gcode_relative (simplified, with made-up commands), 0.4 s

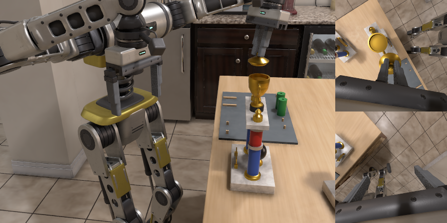R 393 -320 366, 0 0 -100, 0 -100 0, 110. L 449 120 373, -6 -25 -97, -97 23 0, 13. Camera 886 -790 668, -59 68 -44, 76 65 -3

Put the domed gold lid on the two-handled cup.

T2 G91 G1 X24.4 Y-35.2 Z-3.3 A0.2 B0.2 C3.1 S7.2
